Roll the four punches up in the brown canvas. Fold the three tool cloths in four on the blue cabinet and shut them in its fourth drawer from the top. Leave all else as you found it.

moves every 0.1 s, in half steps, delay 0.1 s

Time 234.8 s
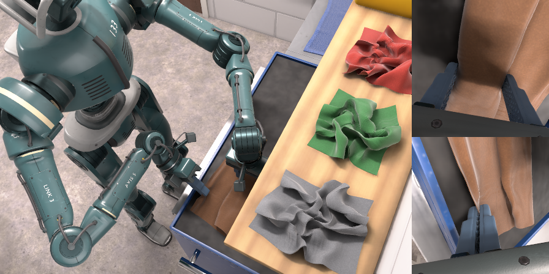C559 R470753354555577468567436462002e398711308 L499755362501600499414501550056e492705437

hold
hold
hold
hold
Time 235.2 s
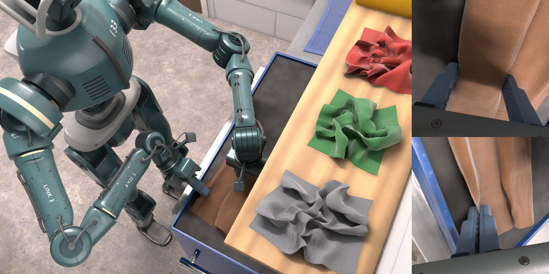C559 R470753354555577468567436462002e398711308 L499755362501600499414501550056e492705437

hold
hold
L500506500501500502497
Le502494499
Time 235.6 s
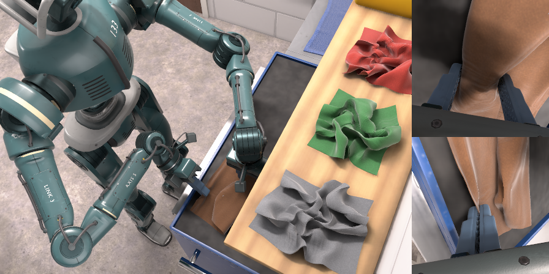C559 R470753354555577468567436462002e398711308 L499757362500600500414500550046e492706437

hold
hold
hold
hold
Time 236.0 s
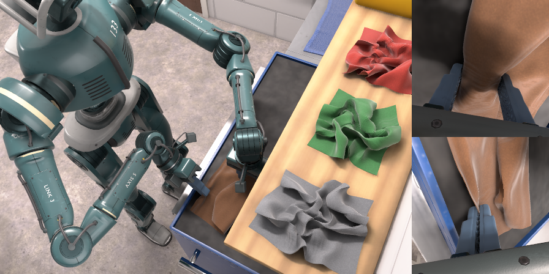C559 R470753354555577468567436462002e398711308 L499757362500600500414500550045e493705437

hold
hold
L500500500500498500500
hold
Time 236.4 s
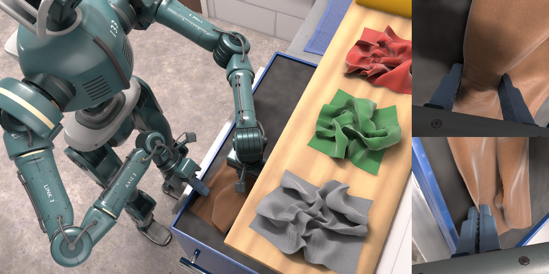C559 R470753354555577468567436462002e398711308 L499757362500600500413500550045e493705437

hold
hold
L502498499500500500497
L502496499500502500494
L502496496
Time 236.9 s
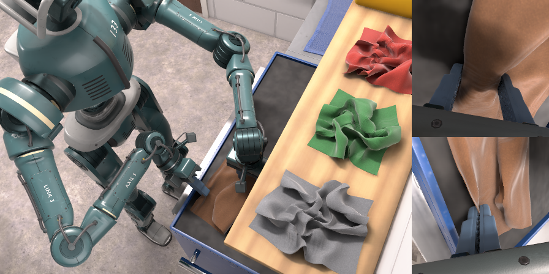C559 R470753354555577468567436462002e398711308 L499756362500600500413500550044e493705437

L502496496500500500492
L503498498
L503502498
L503502498500500500490
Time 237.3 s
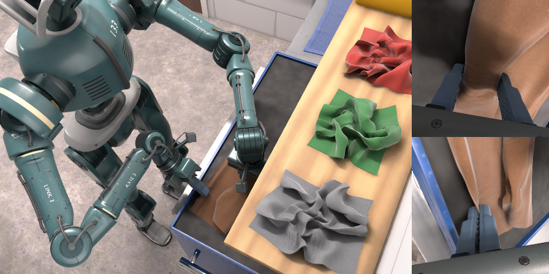C559 R470753354555577468567436462002e398711308 L500756362500600500413500550042e492704436

L505504497
L503502498500500500497
L503500498500500500495
L503500498
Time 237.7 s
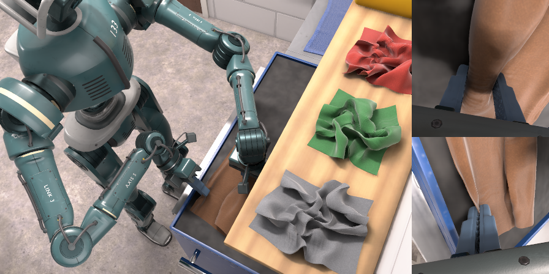C559 R470753354555577468567436462002e398711308 L501756361500600500413500550031e492704436

L503500498
L503500498
L502500499500500500496
L502500499500500500508
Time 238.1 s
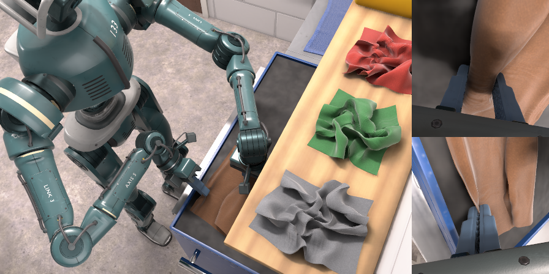C559 R470753354555577468567436462002e398711308 L501756361500600500413500550030e492704435

hold
hold
L500500500
hold
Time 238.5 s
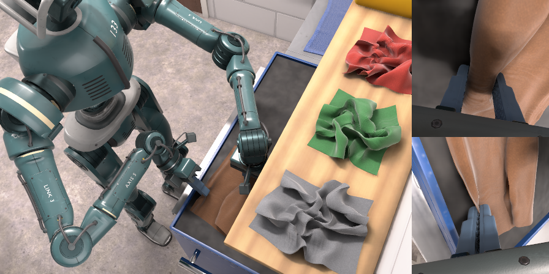C559 R470753354555577468567436462002e398711308 L502756361500600500414499550030e492704435

hold
hold
R500498500500500500506
R500498500500500500513
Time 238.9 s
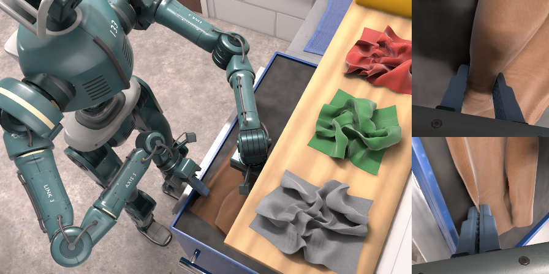C559 R470753354555577468567436462005e398711308 L502756361500600500413500550030e492704435

R498492501501500502500
R496486500503500505508
R493478500506500510500
R491470496508500514508
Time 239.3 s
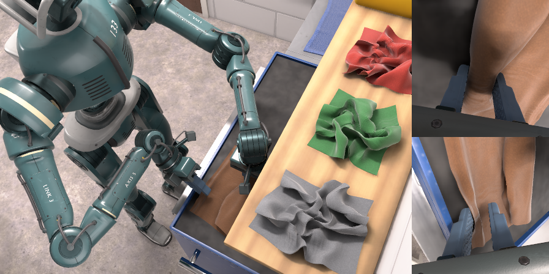C559 R469750354552580470569440460022e399709307 L502756361500600500413500550030e492704435

R490470494509500516500
R492476491510500517510
R502482483512500521500
R514486476514500524512
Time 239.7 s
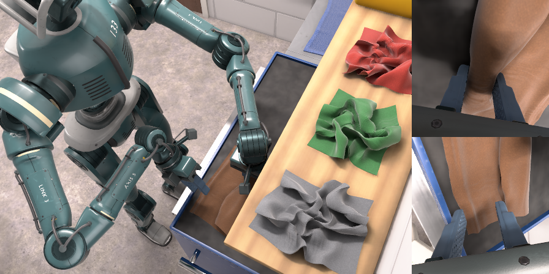C559 R468744351538590478578456455044e399705305 L502756361500600500413500550030e492704435

R524488470515502526500
R530490464516500528512
R533494462516500528500
R535498466515500526507
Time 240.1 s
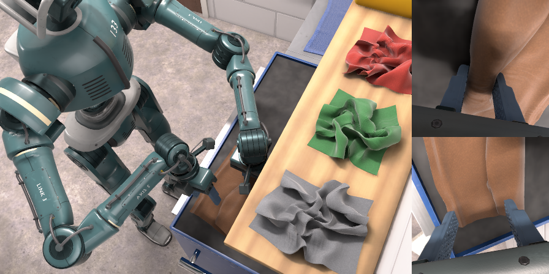C559 R475742343518598489585479451064e403700306 L502756361500600500413500550030e492704435

R538504469515500521500
R539508471513500518506
R535512473510500517500
R527518479508500518500
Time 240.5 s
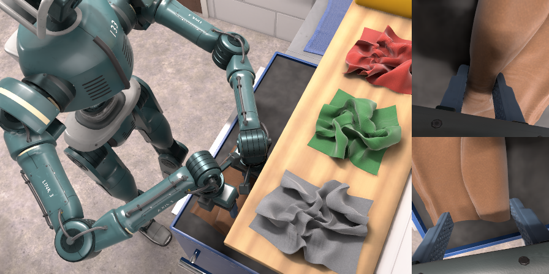C559 R482744338505600498587495450072e411699309 L502756361500600500413500550030e492704435

R518526487
R510530494501500502500
R503530498
R499530498
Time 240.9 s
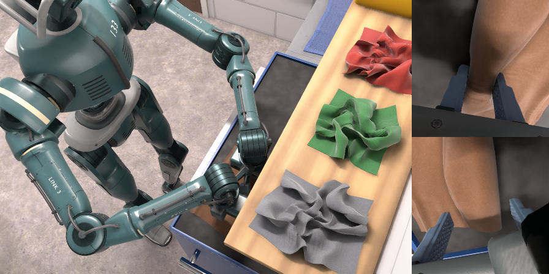C559 R485750336500600500587500450072e414701312 L502756361500600500413500550030e492704435

R499526498
R500520500
R500514500
R500510500
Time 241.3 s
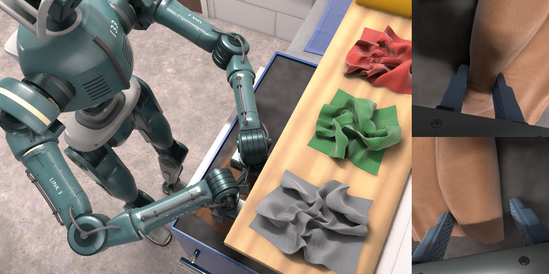C559 R485755336500600500587500450072e413703312 L502756361500600500413500550030e492704435

hold
hold
hold
R500500500501500502494
R500500500501500502487 L500498500499500498500
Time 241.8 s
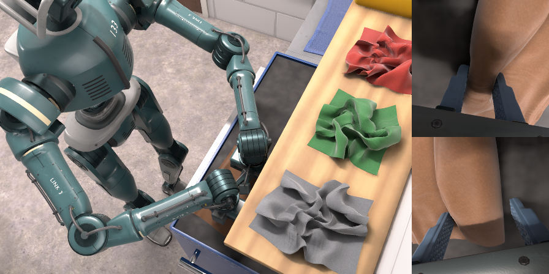C559 R485755336500600500587500450072e413703312 L502756361500600500413500550030e492704435

hold
hold
hold
R502500499500502500493
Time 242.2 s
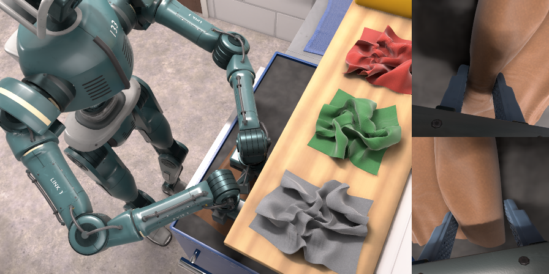C559 R485755336500600500587500450059e413703312 L502756361500600500413500550030e492704435

hold
R503500501500500500490
R503500498500500500490
R505500497500500500493
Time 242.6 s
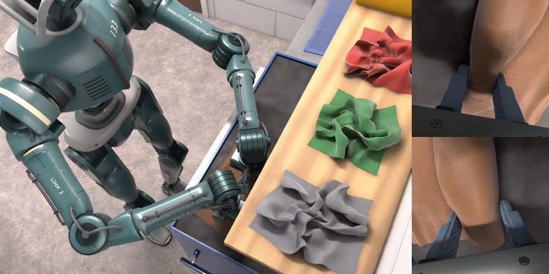C559 R486755336500600500586501450042e414703313 L502756361500600500413500550030e492704435

hold
R503500498500500500494
R505500497
R505500497500500500497
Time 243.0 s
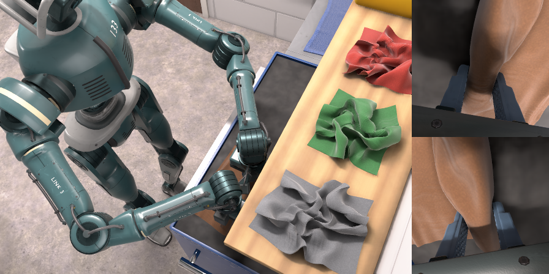C559 R487755335500600500586501449030e414703313 L502756361500600500413500550030e492704435

R503500498
R503500498500500500504 L500500500500500500510
R505500497 L503500498500500500503
R509500495500500500504 L509500495
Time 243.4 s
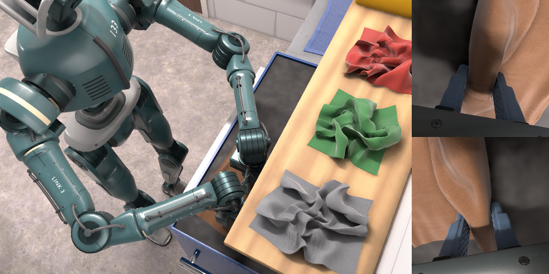C559 R488755335500600500586501450031e415703313 L502756361500600500414500550039e492704435

R512500493 L514500492500500500497
R514500492 L516500491
R516500491 L516500491
R516500491 L516500491
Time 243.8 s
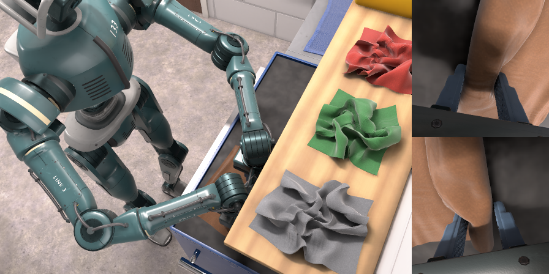C559 R490755333499600500586501450035e417702315 L504756359500600500414500550036e491702433

R516500491 L516500491
R516500491 L516500491
R516500491 L516500491
R514500492 L514500492
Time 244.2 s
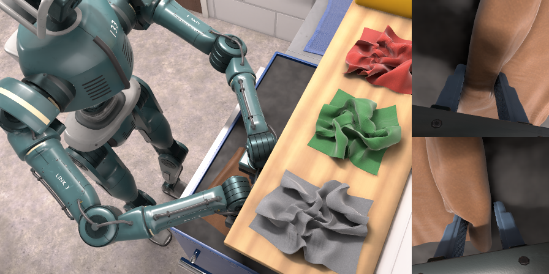C559 R494755331500600500586501450035e420701317 L508756357500600500414500550036e490701430

R512502493 L512500493
R510502494 L510500494
R507500496 L509500495
R505500497 L505500497
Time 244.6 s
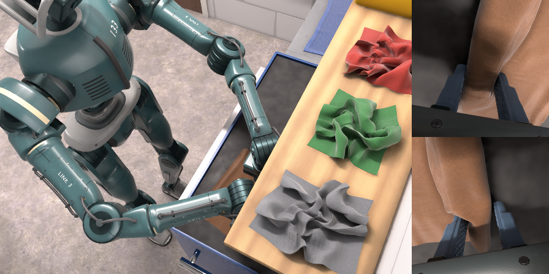C559 R496755330500600500586501450035e422701318 L510756356500600500414500550036e489699428

hold
hold
hold
hold
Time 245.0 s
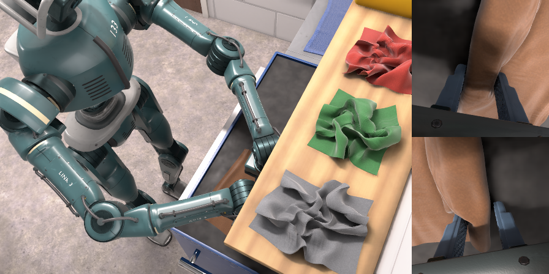C559 R497755330500600500586500450035e422701318 L511756355500600500414500550036e489699427

hold
L500500500500498500503
R499498498499498498503 L500500500500498500507
L498500501499500498500
R498498501498500497503 L497498502498500497500
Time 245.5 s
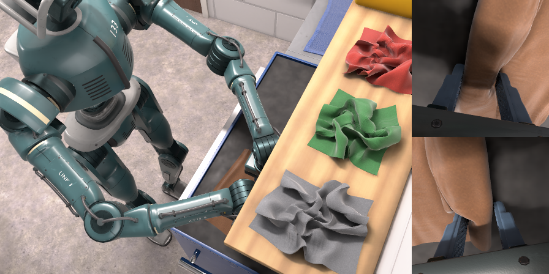C559 R497755329500600500587500450038e421701318 L511756355500600500413500550043e489700428

R498496501495500491500 L499496503496500493500
R498492501492500486500 L498494501493500488505
R498490501491500484500e476494479 L498490501491500484500
R498486501490500483500 L500486500490500483497
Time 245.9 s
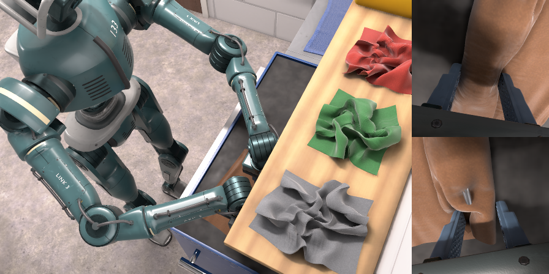C559 R496754330508600495586491450040e417701314 L510755356508600496414509549048e492701433

R501480502489500481500 L502480499489500481500
R503478501489500481500 L503476501489500481495
R504474500489500481500 L505476501489500481500
R505474501489500481490 L507474500489500481488
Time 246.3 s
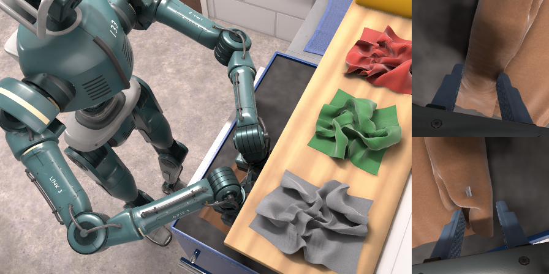C559 R497749330522597487584474452040e412700311 L511750356522597487416525548042e495702438

R508474502489500481500 L507474500489500481500
R507478500490500483478 L508476502490500483480
R508486502493500488500 L509486504493500488500
R510496501496500493486 L511496503496500493486
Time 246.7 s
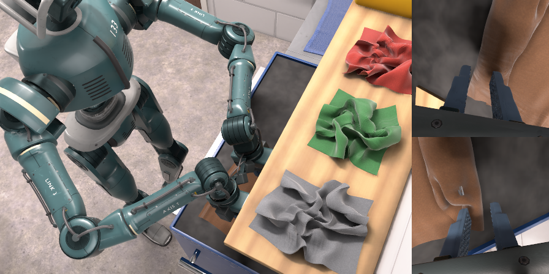C559 R498744330535591480579459455017e410699309 L512745356535591480420541545017e497701443

R509500499497500495500 L510502501498500497500
R504502500 L504502500498500497500
R503500501 L502500499
hold
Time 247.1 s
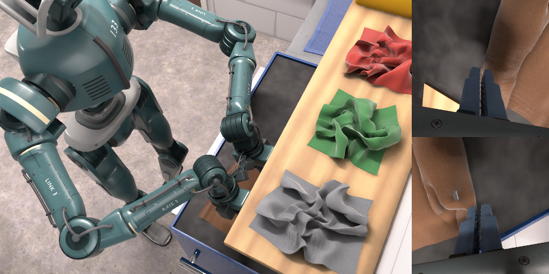C559 R500744330538590478578456455005e411700309 L514745356538590478422544544004e497701443

R500500500
L500500500
R499500498
R493496492499500498500 L497500495
R486492487 L496500489
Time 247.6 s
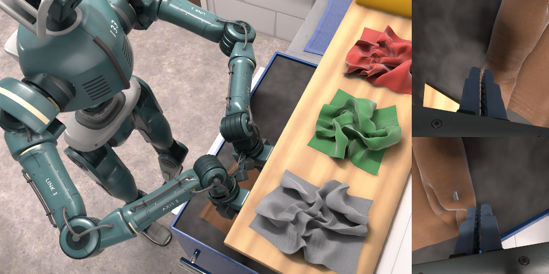C559 R499743330538590478578456455005e410700309 L514745356538590478422544544004e497701443

R480486482499500498500 L493502483
R475484477 L491504480
R474484478499500498500 L491504480
R475486480498500497500 L493504483
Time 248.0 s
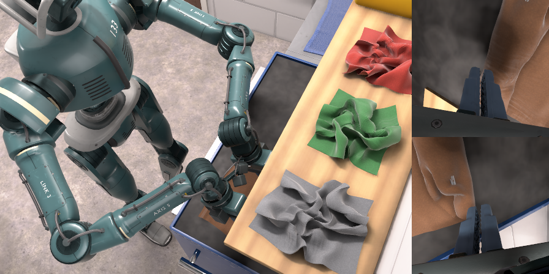C559 R495741326539589477577455456005e404698305 L512745353538590478422544544004e495701439

R477488484 L494506490503502501500
R478490485 L497508495
R480490489 L498508497500500500500e500496496
R482492489 L498508497
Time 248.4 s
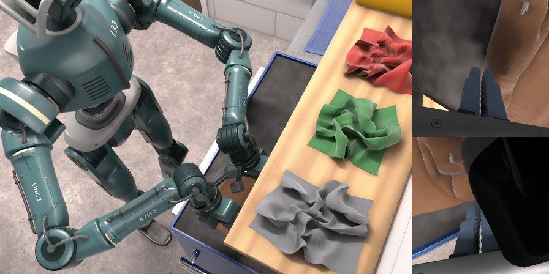C559 R490738322541588477577453456005e398697303 L511747350538590479422543545004e494701437

R486494492 L499506498
R490498494 L498506501
R495500499 L501504502
hold
